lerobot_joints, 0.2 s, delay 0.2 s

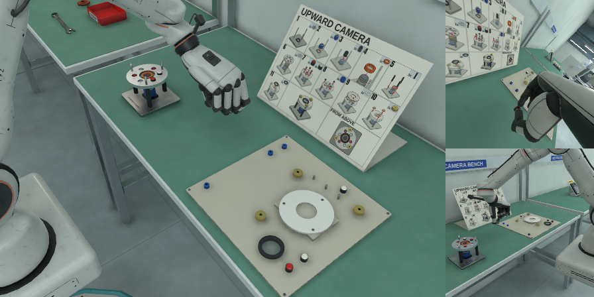R joints -21 30 97 -70 77 99, 652 58 84, 3 -10 -99, 29 -95 10, 0, tips 24 49 155, 26 79 157, 9 62 98, -14 57 87, -31 57 78. Torso joints 503. Camera 101 -565 720, 48 56 -68, 76 -65 0
{"j1.pos": -21.1, "j2.pos": 30.5, "j3.pos": 97.4, "j4.pos": -70.0, "j5.pos": 77.3, "j6.pos": 98.6, "grip.pos": 0, "thumb_x.pos": 24.0, "thumb_y.pos": 49.2, "thumb_z.pos": 155.3, "index_x.pos": 25.9, "index_y.pos": 78.9, "index_z.pos": 157.1, "middle_x.pos": 9.1, "middle_y.pos": 61.6, "middle_z.pos": 97.7, "ring_x.pos": -14.4, "ring_y.pos": 57.5, "ring_z.pos": 86.8, "little_x.pos": -30.7, "little_y.pos": 57.1, "little_z.pos": 78.2, "t1.pos": 502.8}

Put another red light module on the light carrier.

{"j1.pos": -30.5, "j2.pos": 31.1, "j3.pos": 93.2, "j4.pos": -68.2, "j5.pos": 86.9, "j6.pos": 96.9, "grip.pos": 0, "thumb_x.pos": 24.2, "thumb_y.pos": 53.0, "thumb_z.pos": 153.8, "index_x.pos": 26.1, "index_y.pos": 76.6, "index_z.pos": 155.6, "middle_x.pos": 9.0, "middle_y.pos": 61.6, "middle_z.pos": 97.6, "ring_x.pos": -14.7, "ring_y.pos": 57.8, "ring_z.pos": 86.5, "little_x.pos": -30.1, "little_y.pos": 57.0, "little_z.pos": 78.2, "t1.pos": 502.8}
